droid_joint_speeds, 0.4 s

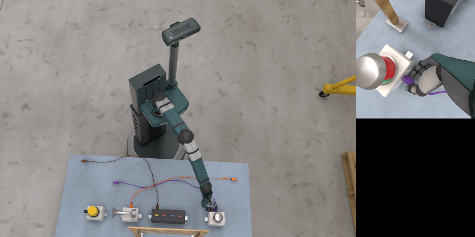R joints 5 67 65 23 125, 803 -47 886, 69 43 -57, -21 -64 -74, 25, tips 15 23 124, 24 64 124, 8 62 125. Torso joints 709. Base. Camera 878 -536 3116, -31 27 -91, 56 83 5

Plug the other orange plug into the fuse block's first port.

[0.01, -0.31, 0.48, -0.17, 0.00, 0.38, 0.000, -0.010, 0.001, 0.000, 0.019, 0.001, -0.002, 0.018, 0.001, 0.000, 0.000, 0.000, 0.000]
